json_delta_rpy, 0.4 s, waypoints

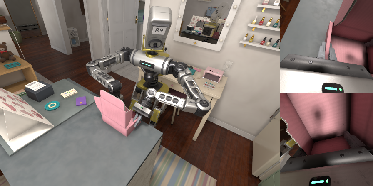R 444 -40 24, -1 -8 -100, 99 -13 1, 110. L 470 132 38, 74 -8 -66, -10 -100 1, 9. Base. Camera 941 389 670, -71 -37 -60, -50 86 7

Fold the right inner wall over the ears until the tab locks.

{"right": {"position": {"x": 4.1, "y": -19.3, "z": -21.1}, "rotation": {"roll": -2.2, "pitch": 3.6, "yaw": -3.5}}, "left": {"position": {"x": -0.2, "y": 11.2, "z": -2.0}, "rotation": {"roll": 0.2, "pitch": 0.2, "yaw": 0.7}, "grip": 0.00}, "base": {"forward": 0.0, "left": 0.2, "turn_left": 0.0}}
